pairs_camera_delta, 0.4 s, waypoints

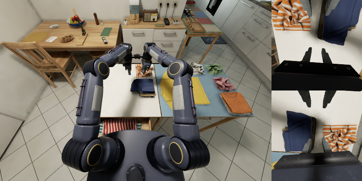R 66 -168 862, -14 56 81, -14 -82 55, 36. L -52 -162 860, 7 56 83, 1 83 -56, 34. Base. Head 0 56. Camera 1571, 0 -55 -83

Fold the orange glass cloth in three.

R: position x=+0 y=+0 z=-1 rotation rx=+0.2 ry=+0.4 rz=+0.7 | L: position x=+0 y=+0 z=+0 rotation rx=+0.3 ry=-0.3 rz=-0.3 | base forward=+9 left=-14 turn_left=+0.0
